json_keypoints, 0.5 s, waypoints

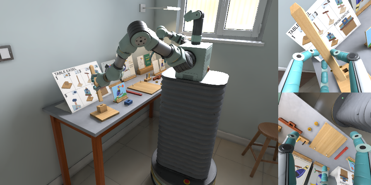R 375 -253 1044, 0 0 -100, 0 100 0, 142, tips 0 -82 147, 71 41 147, -71 41 147. L 542 411 991, 84 -25 -49, -33 -94 -8, 30, tips 0 25 146, 20 -12 146, -18 -11 146. Base. Camera -232 1272 1405, 43 -82 -39, -88 -47 1
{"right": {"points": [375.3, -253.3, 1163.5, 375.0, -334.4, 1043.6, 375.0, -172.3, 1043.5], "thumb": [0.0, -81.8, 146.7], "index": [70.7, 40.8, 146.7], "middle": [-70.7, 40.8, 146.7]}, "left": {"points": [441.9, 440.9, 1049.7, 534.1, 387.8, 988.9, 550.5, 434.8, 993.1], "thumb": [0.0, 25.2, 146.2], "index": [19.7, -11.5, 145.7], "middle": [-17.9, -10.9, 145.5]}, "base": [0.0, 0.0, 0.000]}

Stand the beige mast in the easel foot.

{"right": {"points": [374.7, -252.9, 1163.8, 374.6, -333.9, 1043.8, 374.6, -171.8, 1043.8]}, "left": {"points": [455.4, 414.2, 1021.2, 550.6, 369.9, 960.5, 562.2, 402.6, 964.8], "thumb": [0.0, 20.9, 144.9], "index": [19.8, -9.1, 145.3], "middle": [-17.0, -7.4, 144.7]}, "base": [-0.3, 0.3, 0.000]}
